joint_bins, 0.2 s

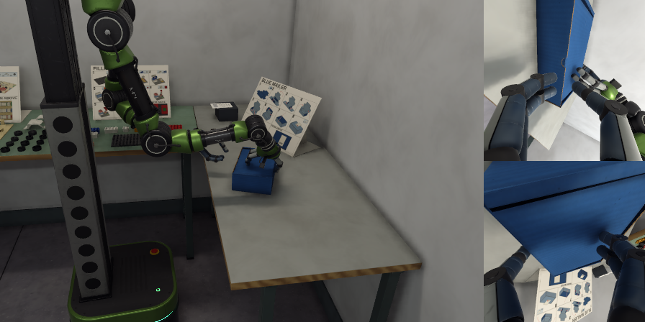R joints 6 11 90 14 -66 -150, 600 -178 883, 3 54 -84, -89 40 23, 98, tips 0 -58 145, 12 58 146, -12 57 147. L joints -55 -14 94 -126 -40 -53, 452 -92 908, 82 -35 -45, 42 -16 89, 22, tips 0 20 146, 12 -19 147, -12 -19 146. Torso joints 676. Base. Camera 145 -1480 1613, 24 85 -46, 97 -25 4

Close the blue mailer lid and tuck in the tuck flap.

132 129 135 130 119 126 197 128 128 128 128 128 129 128 128 128 136 123 143 169 104 124 52 128 128 128 128 128 128 128 128 128 128 128 128 128
